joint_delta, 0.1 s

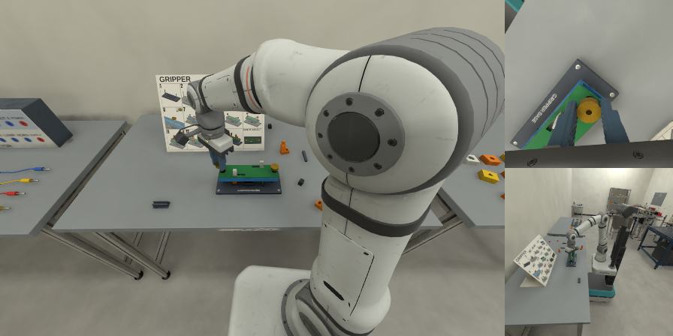R joints -41 9 106 0 66 -99, 399 296 111, 0 0 -100, 64 77 0, 26. Torso joints 328. Base. Camera 3 156 524, 68 6 -73, 8 -100 0

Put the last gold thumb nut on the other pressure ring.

R509503501500495492489 B500500500
